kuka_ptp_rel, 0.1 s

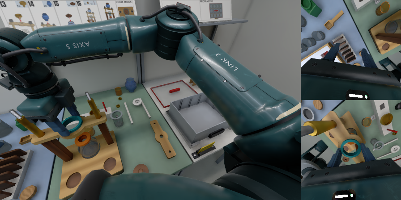R joints 109 -4 -94 82 -70 87 14, 388 108 996, 0 0 -100, 94 -33 0, 58. L joints 115 73 -109 108 -79 81 -10, 443 339 963, 14 -15 -98, -69 -72 1, 68. Torso joints 337. Base. Head -23 42. Camera 106 -33 1271, 68 -29 -67, -39 -92 0

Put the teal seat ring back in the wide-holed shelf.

R: GRIP(49.8)
L: PTP_REL {A1 -0.02, A2 -0.04, A3 0.00, A4 -0.05, A5 0.01, A6 -0.01, A7 -0.02}
